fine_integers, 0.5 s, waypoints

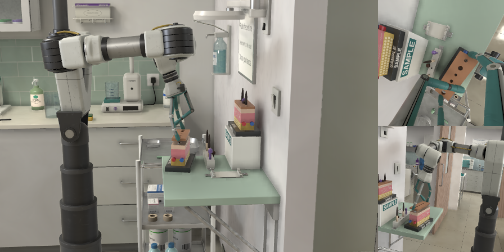R 434 85 146, 36 -3 -93, -93 6 -36, 140, tips 0 53 154, 77 43 200, -77 44 199. Base. Camera 518 -1808 611, -5 97 -23, 100 5 0
43421,8539,14561,-19568,20985,-3915,14019,0,5335,15407,7680,4256,19966,-7687,4352,19949,0,0,0

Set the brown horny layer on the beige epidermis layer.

43225,8504,12911,-19489,21128,-3751,12534,0,5290,15430,6666,4070,20163,-6583,4157,20159,1,12,0
